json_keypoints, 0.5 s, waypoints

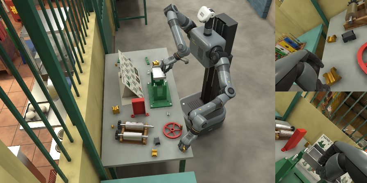R 477 89 249, 32 -7 -94, 94 -13 33, 0, tips 17 38 123, 24 52 125, 6 50 124, -13 48 121. L 602 636 60, 1 0 -100, -96 -26 -1, 48, tips 17 -14 123, 27 -79 124, 6 -79 124, -13 -40 67. Base. Camera 1110 1358 1547, -20 -65 -73, -92 38 -9
{"right": {"points": [438.1, 98.3, 362.1, 467.1, 90.6, 245.5, 485.9, 88.0, 252.0], "thumb": [16.9, 37.8, 122.6], "index": [23.9, 51.9, 125.1], "middle": [5.6, 50.0, 124.0], "ring": [-12.6, 47.7, 121.0]}, "left": {"points": [601.5, 636.5, 179.8, 569.5, 627.4, 59.6, 635.4, 645.5, 60.1], "thumb": [17.1, -14.4, 123.5], "index": [26.5, -79.3, 124.4], "middle": [5.6, -79.1, 124.1], "ring": [-13.1, -40.4, 66.6]}, "base": [0.0, 0.0, 0.000]}

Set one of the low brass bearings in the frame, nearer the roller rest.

{"right": {"points": [444.1, 90.5, 219.5, 470.8, 88.2, 102.2, 489.7, 85.3, 108.2], "thumb": [22.0, 70.7, 105.0], "index": [21.9, 28.0, 112.9], "middle": [5.6, 40.3, 118.7], "ring": [-12.6, 42.0, 118.2]}, "left": {"points": [601.3, 636.4, 179.9, 569.2, 627.3, 59.7, 635.5, 645.4, 60.2], "thumb": [17.1, -14.1, 123.5], "index": [26.3, -79.4, 124.4], "middle": [5.6, -79.3, 124.2], "ring": [-13.1, -40.3, 65.9]}}
